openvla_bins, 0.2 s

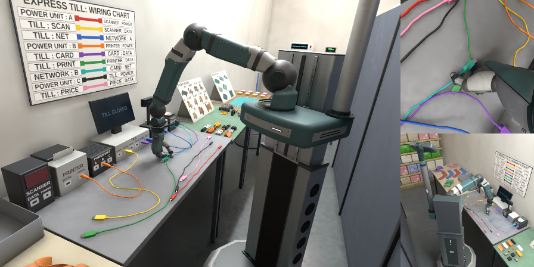R -176 104 1207, 20 56 81, -34 81 -48, 0, tips 60 52 110, 20 43 118, 5 37 70. Base. Camera 1343, 5 -93 -36

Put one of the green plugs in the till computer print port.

128 128 129 128 128 128 0 128 127 128 128 128 128 128 128 128 128 128 128
